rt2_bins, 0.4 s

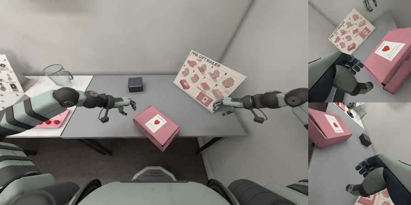R 434 -357 981, 1 15 -99, 59 79 13, 38, tips 12 14 105, 18 65 106, 3 65 105, -10 65 102. L 433 130 985, 1 -19 -98, -57 81 -16, 39, tips 13 -14 104, 18 -65 105, 3 -65 105, -11 -66 102. Base. Head 0 52. Camera 129 -2 1453, 61 0 -79, 0 -100 0

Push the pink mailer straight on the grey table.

0 118 155 118 139 168 45 67 128 122 128 128 133 128 128 133 128 128 133 128 135 129 110 96 169 176 65 128 134 128 128 123 128 128 123 128 128 123 128 128 128 128 128 128
